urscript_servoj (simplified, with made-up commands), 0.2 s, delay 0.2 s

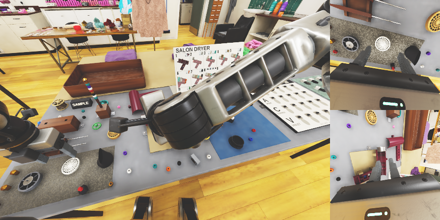R joints 106 13 -101 135 -130 79 12, 339 56 190, 61 35 -71, 62 35 71, 22. L joints 65 102 -78 139 -97 78 54, 247 357 86, 1 0 -100, 25 -97 0, 75. Torso joints 385. Base. Head 1 47. Camera 119 2 456, 68 2 -73, 2 -100 0
right: servoj([1.8516, 0.2216, -1.7555, 2.3567, -2.2603, 1.3735, 0.2009])
right: rq_move(203)
left: servoj([1.1325, 1.7741, -1.3663, 2.4310, -1.6894, 1.3543, 0.9345])
left: rq_move(80)
set_torso([0.385])
set_base([0.000, 0.000, 0.0000])
set_head([0.0243, 0.8200])

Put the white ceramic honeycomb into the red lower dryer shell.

right: servoj([1.8506, 0.2202, -1.7569, 2.3569, -2.2620, 1.3748, 0.2024])
left: servoj([1.1619, 1.8049, -1.4064, 2.4297, -1.6926, 1.3435, 0.9062])
set_base([0.000, 0.000, 0.0002])
